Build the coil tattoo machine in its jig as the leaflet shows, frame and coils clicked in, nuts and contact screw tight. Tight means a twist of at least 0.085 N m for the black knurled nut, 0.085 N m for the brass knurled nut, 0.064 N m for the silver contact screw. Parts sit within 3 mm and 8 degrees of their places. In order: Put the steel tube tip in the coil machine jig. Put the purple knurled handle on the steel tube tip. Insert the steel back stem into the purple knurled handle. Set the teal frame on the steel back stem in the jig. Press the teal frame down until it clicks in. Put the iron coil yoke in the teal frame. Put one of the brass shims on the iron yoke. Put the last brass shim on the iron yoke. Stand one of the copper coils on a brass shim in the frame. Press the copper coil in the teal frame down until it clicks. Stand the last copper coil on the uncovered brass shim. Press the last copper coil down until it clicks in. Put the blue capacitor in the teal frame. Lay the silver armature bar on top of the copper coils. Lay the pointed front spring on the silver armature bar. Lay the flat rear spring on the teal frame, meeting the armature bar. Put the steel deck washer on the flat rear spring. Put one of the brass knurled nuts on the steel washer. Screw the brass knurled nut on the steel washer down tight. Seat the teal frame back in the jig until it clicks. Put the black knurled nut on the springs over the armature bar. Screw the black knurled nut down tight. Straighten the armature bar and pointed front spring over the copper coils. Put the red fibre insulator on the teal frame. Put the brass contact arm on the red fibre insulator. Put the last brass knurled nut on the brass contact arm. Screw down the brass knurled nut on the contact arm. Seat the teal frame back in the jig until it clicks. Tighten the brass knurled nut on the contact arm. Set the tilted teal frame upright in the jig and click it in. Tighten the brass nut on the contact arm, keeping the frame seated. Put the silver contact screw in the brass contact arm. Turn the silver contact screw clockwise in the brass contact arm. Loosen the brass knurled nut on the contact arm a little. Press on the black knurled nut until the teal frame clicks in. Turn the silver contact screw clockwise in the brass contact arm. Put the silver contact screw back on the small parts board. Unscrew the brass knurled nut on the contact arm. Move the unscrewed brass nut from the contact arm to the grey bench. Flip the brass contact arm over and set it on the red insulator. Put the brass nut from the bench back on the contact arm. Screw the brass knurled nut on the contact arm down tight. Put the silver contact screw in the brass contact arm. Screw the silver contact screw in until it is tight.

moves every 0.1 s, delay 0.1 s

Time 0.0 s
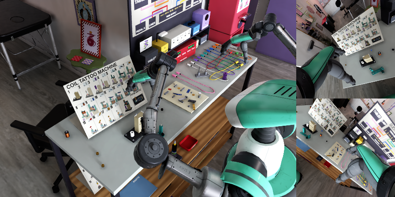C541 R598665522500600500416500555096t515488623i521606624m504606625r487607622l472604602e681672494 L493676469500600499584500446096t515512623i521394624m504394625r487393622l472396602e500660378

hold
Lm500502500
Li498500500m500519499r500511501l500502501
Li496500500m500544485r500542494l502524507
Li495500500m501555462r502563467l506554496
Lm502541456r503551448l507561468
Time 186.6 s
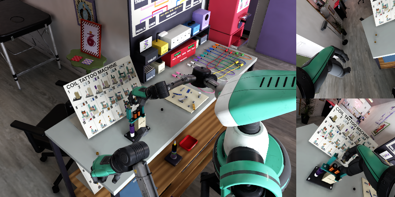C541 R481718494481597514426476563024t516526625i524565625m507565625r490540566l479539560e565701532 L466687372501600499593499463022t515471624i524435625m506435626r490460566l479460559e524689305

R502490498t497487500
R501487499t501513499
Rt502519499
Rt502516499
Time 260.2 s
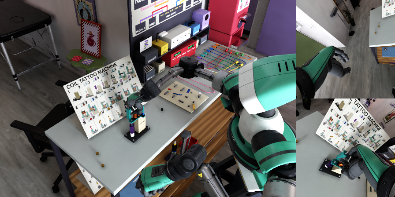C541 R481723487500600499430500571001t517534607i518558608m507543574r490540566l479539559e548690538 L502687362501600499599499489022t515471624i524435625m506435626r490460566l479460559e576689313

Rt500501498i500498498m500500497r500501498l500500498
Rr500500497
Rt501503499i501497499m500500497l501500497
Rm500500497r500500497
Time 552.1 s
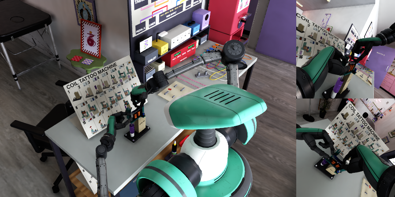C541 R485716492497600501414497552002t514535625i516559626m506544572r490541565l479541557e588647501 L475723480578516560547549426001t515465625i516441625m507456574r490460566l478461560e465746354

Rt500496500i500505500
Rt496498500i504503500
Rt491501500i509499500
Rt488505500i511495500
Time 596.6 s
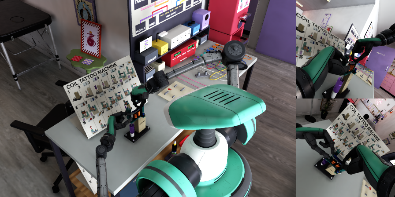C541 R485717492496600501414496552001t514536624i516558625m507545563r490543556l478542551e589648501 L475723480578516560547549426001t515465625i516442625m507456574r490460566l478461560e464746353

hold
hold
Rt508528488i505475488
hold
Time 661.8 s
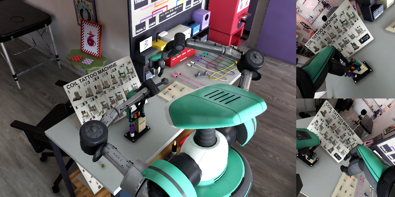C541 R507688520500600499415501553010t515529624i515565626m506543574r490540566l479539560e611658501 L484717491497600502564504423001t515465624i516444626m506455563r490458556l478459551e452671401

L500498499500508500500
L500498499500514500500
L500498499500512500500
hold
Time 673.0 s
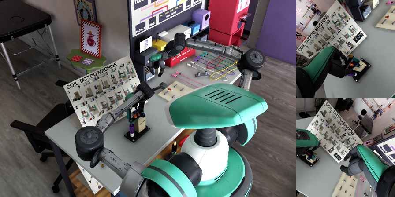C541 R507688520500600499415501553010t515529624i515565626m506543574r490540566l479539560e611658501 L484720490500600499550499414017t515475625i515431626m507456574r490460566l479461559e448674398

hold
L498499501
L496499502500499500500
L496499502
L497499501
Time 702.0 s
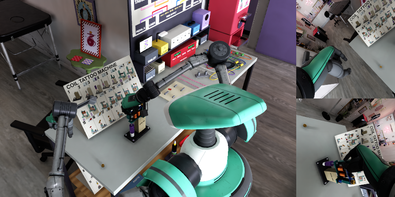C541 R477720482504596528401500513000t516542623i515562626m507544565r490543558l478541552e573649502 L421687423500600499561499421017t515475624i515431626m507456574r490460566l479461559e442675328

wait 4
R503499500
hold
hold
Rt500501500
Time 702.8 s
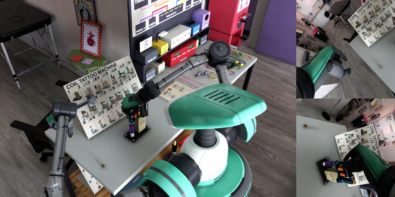C541 R477720482504596528401500513000t515543623i515562626m507544565r490543558l478541552e573649502 L421687423501600499561499421017t515475624i515431626m507456574r490460566l479461559e442675328

hold
Ri502490497
R502500501i501495499
R500500502t500500499i499500500
Rt500499500i499501500
Rt500498500i500502500
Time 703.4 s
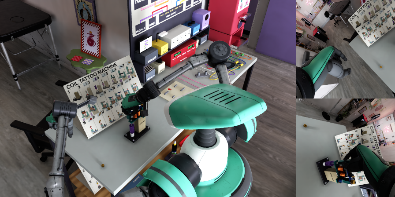C541 R477720482504596528401500513000t516542623i515563626m507544565r490543558l478541552e573649502 L421687423500600499561499421017t515475624i515431626m507456574r490460566l479461559e442675328

Rt499497500
R500500500t500496500i500502499
Rt500489500i500505499m500500502r500499503l500499502
Rt500489501r500498504l501498503
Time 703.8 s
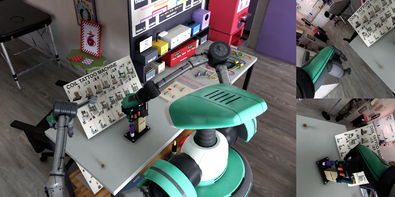C541 R477720482504596528401500513003t515537623i515567625m507544565r490542558l478541553e573649502 L421687423500600499561499421017t515475624i515431626m507456574r490460566l479461559e442675328

Ri500502500m499499507r500500504l501497503
R500498500t500496501i500498500m499500506r499501503l500499504
R498490501m500500506r500500502
R496481501499501500500t500499500m500500502r500500502l500501503
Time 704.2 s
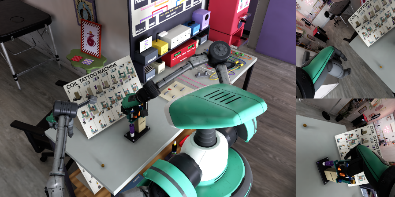C541 R477720482504596528401500513012t515528624i515568625m506543572r490542563l478538557e573649502 L421687423500600499561499421017t515475624i515431626m507456574r490460566l479461559e442675328

R497478501497504500500t500499500m500500502l501500502
R499481501494507501500r500500502
R501485502491510502500r500499501
R502486504489512503500r500499501
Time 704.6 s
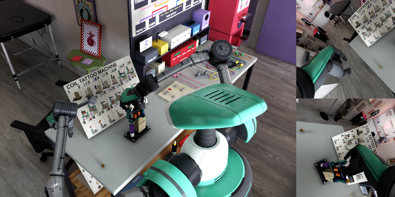C541 R476711483505598520402500522013t515528624i516567625m506543574r490541565l479539559e575647501 L421687423500600499561499421017t515475624i515431626m507456574r490460566l479461559e442675328

R504489505488514504500
R505493506488514504500r500499501
R506497506489514505500
R506498507489515505500
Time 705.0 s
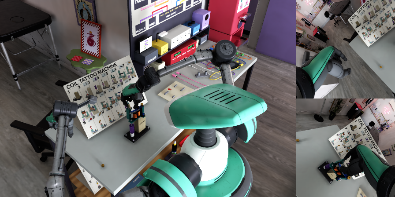C541 R477708484502600505407500538013t515527624i516567625m506543574r490540566l479539559e578648502 L421687423500600499561499421017t515475624i515431626m507456574r490460566l479461559e442675328

R506500507490515505500e512509506
R505501507490514505500
R505506506490513505500
R504509505491512505500
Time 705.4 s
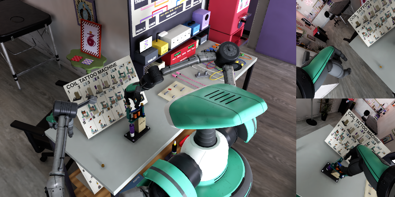C541 R479709486494599491417500556013t515527624i516567625m506543574r490540566l479539559e583651504 L421687423500600499561499421017t515475624i515431626m507456574r490460566l479461559e442675328

R503512503493510505500
R502511502496507504500
R501507501498504502500
R501502500
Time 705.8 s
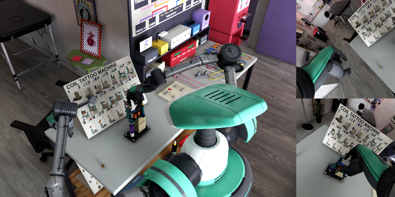C541 R480713487486598484425501566013t515527624i516567625m506543574r490540566l479539559e586654505 L421687423500600499561499421017t515475624i515431626m507456574r490460566l479461559e442675328

hold
R500500500
R500500500
R500502501
R502505502
R502509502
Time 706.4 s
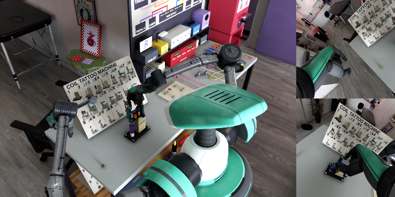C541 R480714487486598484425501566013t515527624i516567625m506543574r490540566l479539559e586654505 L421687423500600499561499421017t515475624i515431626m507456574r490460566l479461559e442675328

R502510501500501500500
R501511500
R500510499
R500508500
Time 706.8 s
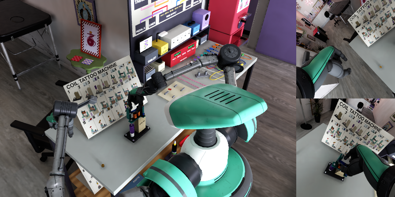C541 R481717488486598484426501567013t515527624i516567625m506543574r490540566l479539559e586655506 L421687423500600499561499421017t515475624i515431626m507456574r490460566l479461559e442675328

R500504500
hold
hold
hold
R502499499
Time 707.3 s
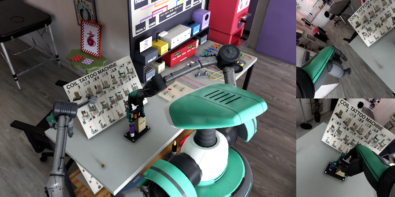C541 R481720488486598484426501567013t515527624i516567625m506543574r490540566l479539559e586656506 L421687423500600499561499421017t515475624i515431626m507456574r490460566l479461559e442675328

R503499497
R504499497
R503499497
R503499498
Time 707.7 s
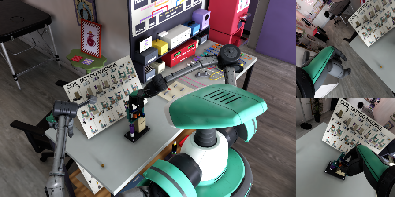C541 R482719487486598484426501567013t515527624i516567625m506543574r490540566l479539559e586656506 L421687423500600499561499421017t515475624i515431626m507456574r490460566l479461559e442675328

R502500498i500498500
hold
R501500499
Ri500496500
hold
Ri500495499
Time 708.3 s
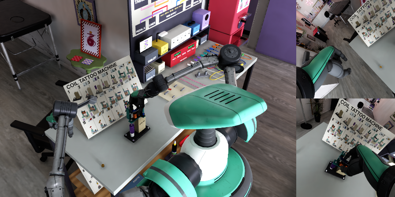C541 R482719486486598484426501567014t515527624i515569626m506543574r490540566l479539559e587656506 L421687423500600499561499421017t515475624i515431626m507456574r490460566l479461559e442675328

R501500499i500494499
R502500498
Ri500494499
Ri500493498
hold
Ri501492498
Ri501491498
hold
R503500498i501491498
R503500497i501490498
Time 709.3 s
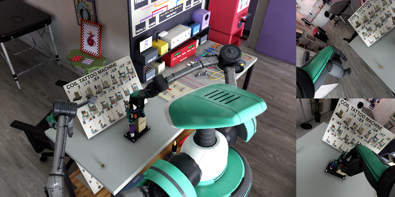C541 R482719486486598484426501567014t515527624i514568625m506543574r490540566l479539559e587656506 L421687423500600498561499421017t515475624i515431626m507456574r490460566l479461559e442675328

hold
Ri501489498
R503500498
Ri502488498
hold
Ri502487497
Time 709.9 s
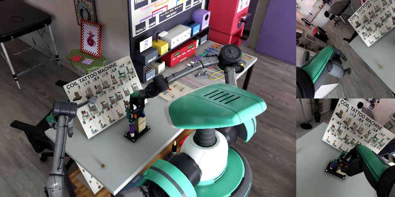C541 R483719486486598484426500567014t515527624i515569626m506543574r490540566l479539559e588656506 L421687423501600498561498421017t515475624i515431626m507456574r490460566l479461559e442675328

R503500497
Ri501486497
hold
Ri502486496
Ri502485496
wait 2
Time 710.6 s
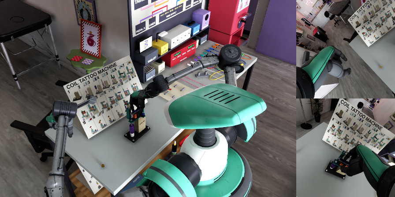C541 R483719486486598484426500567011t515527624i515564625m506543574r490540566l479539559e588656506 L421687423500600498561498421017t515475624i515431626m507456574r490460566l479461559e442675328

R503500498
R504500497i502490497
hold
Ri501490497
Ri501490497
hold
Ri501490497
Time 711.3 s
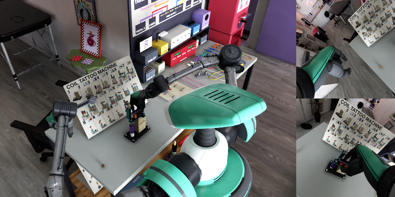C541 R483719486486598484426500567012t515527624i515565625m506544574r490540566l479539559e588656506 L420687423501600498561498421017t515475624i515431626m507456574r490460566l479461559e442675328

R501500499i501491497
R497500502
R495500503i501491498
R495499504i501493499
R496499503i500496499
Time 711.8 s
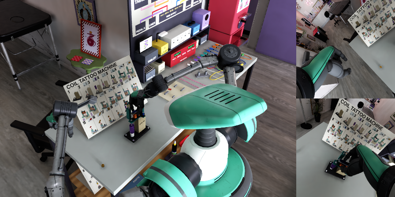C541 R482720487486598484426501567009t515527624i516560624m506544574r490540566l479539559e587655506 L421687423500600499561499421017t515475624i515431626m507456574r490460566l479461559e442675328

Ri500499500
Ri500502501
Ri499507502
Ri499507501
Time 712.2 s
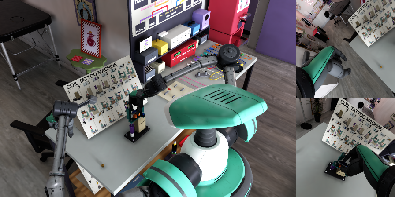C541 R481720487486598484426501567010t515527624i516560624m506544574r490540566l479539559e586655506 L421687423500600499561499421017t515475624i515431626m507456574r490460566l479461559e442675328

Ri499506501
R498500502
R496500504
R496500504
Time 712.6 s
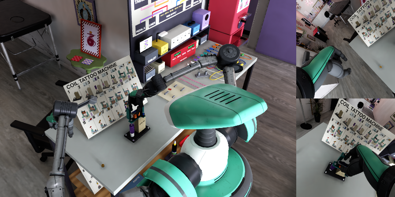C541 R480720488486598484426501567012t515527624i515566625m506544574r490540566l479539559e586655506 L421687423500600499561499421017t515475624i515431626m507456574r490460566l479461559e442675328

R497500503
hold
Rt500503500
hold
Rt500504499
Rt500505499
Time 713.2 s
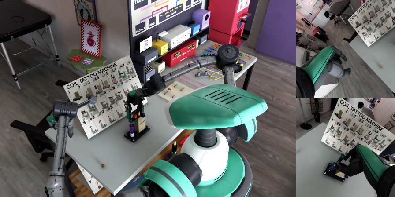C541 R479720489486598484426501567015t515525625i515566625m506544574r490540566l479539559e585655506 L421687423500600499561499421017t515475624i515431626m507456574r490460566l479461559e442675328

R499500501
Rt500505499
R498500502t500506499
hold
Rt500507499
hold
Rt500508498
hold
Rt500509498
R498499502t500509498
hold
Rt500510498
hold
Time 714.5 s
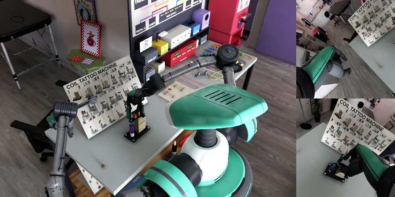C541 R479720489487598484426501567015t515525625i515566625m506544574r490540566l479539559e584655506 L421687423500600499561499421017t515475624i515431626m507456574r490460566l479461559e442675328

Rt500511498
hold
Ri500501500
Rt500511498
R498500503
Rt501512497
hold
R498499502
Rt500513497
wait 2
R497499503
hold
Rt501513497
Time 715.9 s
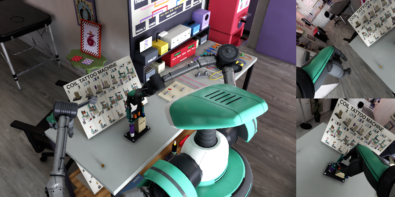C541 R479720489487598484426501567015t515525625i515567625m506544574r490540566l479539559e584655506 L421687423500600499561499421017t515475624i515431626m507456574r490460566l479461559e442675328

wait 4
R498500502
hold
hold
R498500503
Re500504502
hold
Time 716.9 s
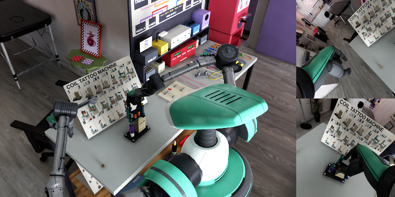C541 R479720489487598484426501567013t515527624i515567625m506544574r490540566l479539559e584655506 L421687423500600499561499421017t515475624i515431626m507456574r490460566l479461559e442675328

hold
Rt500511497
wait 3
R497500503
hold
hold
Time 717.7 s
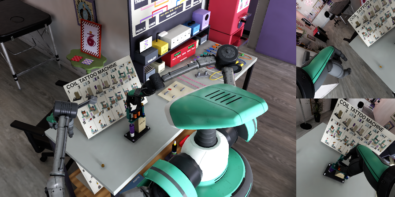C541 R479720489487598484426501567014t515526624i515567625m506544574r490540566l479539559e584656506 L421687423500600499561499421017t515475624i515431626m507456574r490460566l479461559e442675328

R498500502
Rt500513497
hold
hold
R498500503
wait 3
R497500503t501514497
hold
hold
R498500503
hold
Rt501515496
R499500501t501513496i500502500
R503500498
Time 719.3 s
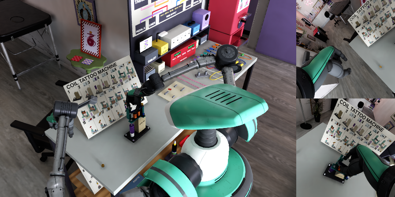C541 R478720489487598484426501567015t515525625i515567625m506544574r490540566l479539559e584656506 L421687423500600499561499421017t515475624i515431626m507456574r490460566l479461559e442675328

R504500498
hold
R500499500t500507498
Rt500506499
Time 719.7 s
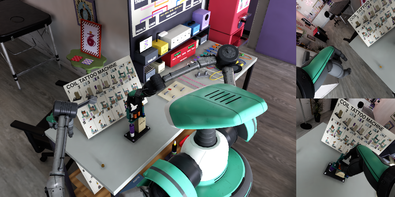C541 R480720489486598484426501567011t516530623i515568625m506544574r490540566l479539559e585656506 L421687423500600499561499421017t515475624i515431626m507456574r490460566l479461559e442675328

Rt500505499
Rt500503500
R501498499t500502500
R503498498t500501500
R504498497t499500500
R504498497t500497501
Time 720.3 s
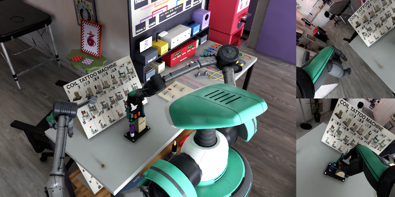C541 R480719488486598484426501567009t515532623i515568625m506544574r490540566l479539559e585656506 L421687423500600499561499421017t515475624i515431626m507456574r490460566l479461559e442675328

Rt500494501
hold
hold
hold
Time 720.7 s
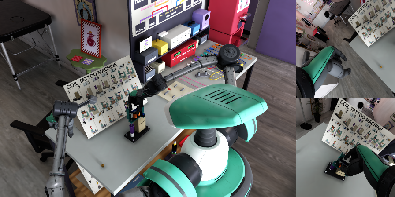C541 R481719487486598484426501567014t515527624i515568625m506544574r490540566l479539559e586656506 L421687423500600499561499421017t515475624i515431626m507456574r490460566l479461559e442675328

R502500498t500499500
R503501497
R504500497
R504500497
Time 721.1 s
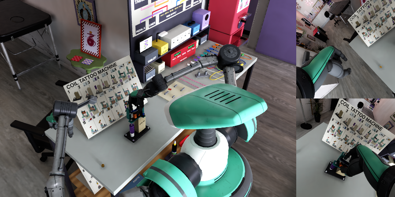C541 R482719487486598484426501567015t515526624i515568625m506544574r490540566l479539559e586656506 L421687423500600499561499421017t515475624i515431626m507456574r490460566l479461559e442675328

R504500497
R503501497
Ri500497500
R502500498
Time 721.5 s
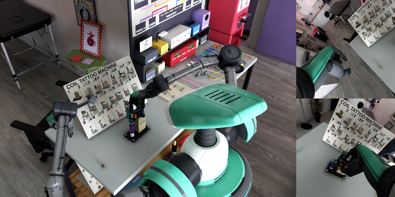C541 R483719486486598484426500567017t515525624i515572626m506544574r490540566l479539559e587656506 L421687423500600499561499421017t515475624i515431626m507456574r490460566l479461559e442675328

Ri500495499
Ri500494499
hold
Ri500493499
Ri500492498
Ri501492498
Ri501492498
Ri501491498
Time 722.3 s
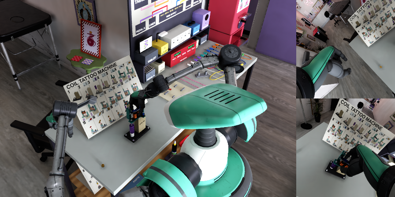C541 R483719486486598484426501567017t515525624i514570626m506543574r490540566l479539559e587656506 L421687423500600498561499421017t515475624i515431626m507456574r490460566l479461559e442675328

hold
hold
Ri501491499
Ri501490499
hold
Ri502489498
hold
hold
Ri501489497
hold
Ri501489497
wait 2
Ri501489498
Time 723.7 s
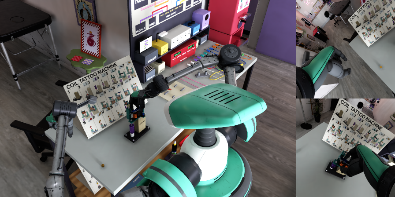C541 R483719486486598484426500567016t515525624i515569626m506543574r490540566l479539559e587656506 L421687423500600498561498421017t515475624i515431626m507456574r490460566l479461559e442675328

hold
hold
R503500497i502488497
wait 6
Ri501487497
hold
hold
hold
R503500497
hold
hold
hold
R504500497i502486497
hold
hold
